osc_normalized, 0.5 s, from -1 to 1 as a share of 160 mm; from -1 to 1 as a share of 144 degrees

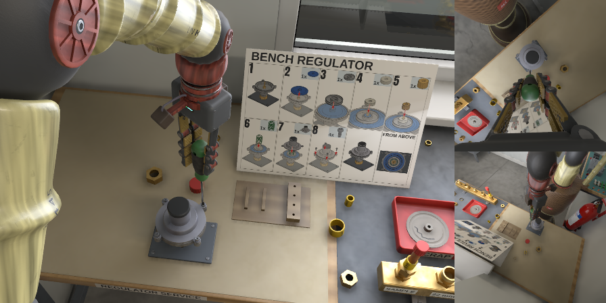R 482 -98 255, -4 4 -100, 63 78 1, 30. Camera -37 -179 950, 61 4 -79, 7 -100 1

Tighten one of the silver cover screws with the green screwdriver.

[0.000, 0.000, 0.000, 0.003, 0.000, -0.442, 0.68]
